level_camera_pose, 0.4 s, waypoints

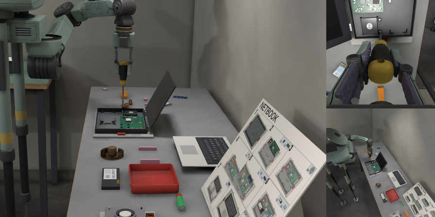R -142 403 1934, 0 100 0, -100 0 -4, 31. Base. Camera 592, 1 28 96, 100 -4 0
R465601734500600500400500496031 B500500500

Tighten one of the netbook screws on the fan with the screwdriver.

R464600733500600500438500421021
